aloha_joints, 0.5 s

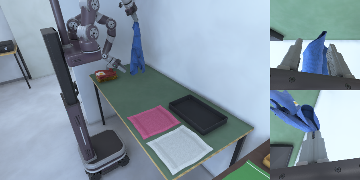R joints -22 19 -7 110 -8 31 87, 505 -24 1401, 47 11 -88, 74 50 46, 3. L joints -17 68 40 98 -12 -73 -6, 388 44 974, 62 -39 -69, 53 85 -1, 50. Torso joints 985. Base. Camera -218 -1280 1629, 40 76 -52, 86 -50 -7
[-0.299, 1.185, 0.703, 1.714, -0.201, -1.266, -0.108, 0.53, -0.391, 0.327, -0.127, 1.912, -0.145, 0.538, 1.518, 0.03, 0.985, 0.000, 0.000, 0.000]

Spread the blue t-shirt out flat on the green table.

[-0.174, 1.187, 0.694, 1.703, -0.364, -1.230, -0.206, 0.53, -0.413, 0.339, -0.127, 1.887, -0.224, 0.583, 1.289, 0.00, 0.985, 0.000, 0.000, 0.000]
